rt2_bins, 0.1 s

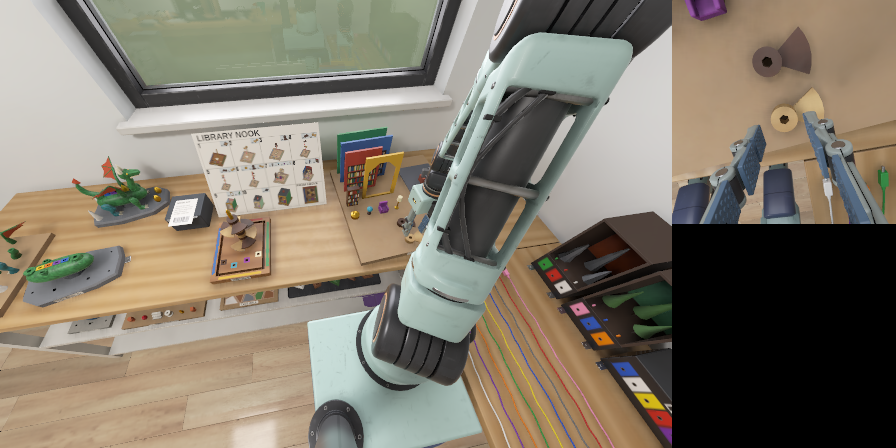R 347 -200 871, 0 -1 -100, 6 -100 1, 44. Base. Head -10 55. Camera -9 123 1479, 56 -10 -82, -17 -99 0

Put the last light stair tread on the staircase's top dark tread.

0 128 128 122 128 128 129 173 128 128 128 128 128
